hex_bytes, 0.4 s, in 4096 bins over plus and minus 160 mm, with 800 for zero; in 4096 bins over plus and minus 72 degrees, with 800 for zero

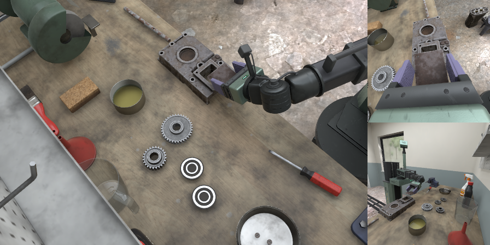R 51 820 557, -59 46 67, 75 0 66, 72. Camera 919, -8 89 45, 100 9 0

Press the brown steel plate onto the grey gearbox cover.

8687F79897FE7B47FB566
